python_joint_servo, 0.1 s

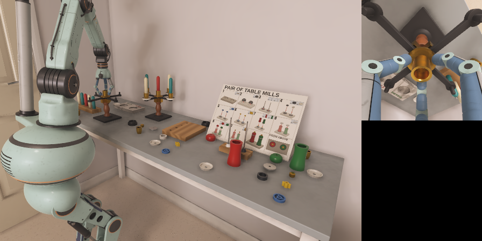R joints -37 16 112 -7 45 -67, 340 261 173, 0 0 -100, -31 95 0, 38, tips 0 -27 146, 24 13 146, -23 14 146. Torso joints 266. Base. Camera -415 -940 475, 74 58 -33, 63 -78 3
arm.servo_j([-0.643, 0.277, 1.960, -0.122, 0.789, -1.163])
arm.gripper.move(0.038)
arm.move_thumb(0.000, -0.027, 0.146)
arm.move_index(0.024, 0.013, 0.146)
arm.move_middle(-0.023, 0.014, 0.146)
torso.move(0.266)
base.move(0.000, 0.000, 0.000)

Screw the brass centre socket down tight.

arm.servo_j([-0.647, 0.275, 1.963, -0.133, 0.786, -1.640])
arm.move_middle(-0.024, 0.014, 0.146)
